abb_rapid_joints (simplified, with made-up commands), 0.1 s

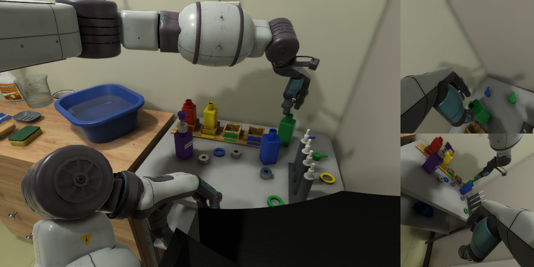R joints 17 -5 -52 138 -68 -115 19, 377 -19 911, 0 -39 -92, 95 -29 12, 50, tips 22 23 154, 30 93 155, 6 93 154. L joints 107 14 -93 72 58 -56 48, 893 -117 952, 0 0 -100, -94 34 0, 35, tips 21 -30 153, 30 -86 155, 6 -86 154. Torso joints 476. Base. Camera 163 -145 1306, 74 37 -57, 44 -90 -2
T_ROB_R: MoveAbsJ [16.6,-4.8,-52.1,138.5,-67.7,-115.1,18.6], v10, fine, tool0;
T_ROB_R: g_MoveTo 49.7;
T_ROB_R: Set_thumb [21.5,23.1,153.6];
T_ROB_R: Set_index [29.7,93.0,154.6];
T_ROB_R: Set_middle [5.9,93.3,154.2];
T_ROB_L: MoveAbsJ [106.8,14.5,-93.0,72.4,58.3,-56.1,48.2], v10, fine, tool0;
T_ROB_L: g_MoveTo 34.9;
T_ROB_L: Set_thumb [21.4,-30.4,153.2];
T_ROB_L: Set_index [30.0,-85.6,154.6];
T_ROB_L: Set_middle [5.7,-85.6,154.0];
Set_torso [476.2];
Set_base [0.0,0.0,0.0];

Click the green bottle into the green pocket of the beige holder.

T_ROB_R: g_MoveTo 49.9;
T_ROB_R: Set_thumb [21.6,23.1,153.7];
T_ROB_R: Set_index [29.7,92.5,154.7];
T_ROB_R: Set_middle [5.9,93.5,154.3];
T_ROB_L: MoveAbsJ [106.7,14.4,-93.0,72.2,58.6,-55.9,47.7], v10, fine, tool0;
T_ROB_L: Set_thumb [21.6,-30.9,153.3];
T_ROB_L: Set_index [30.0,-86.0,154.7];
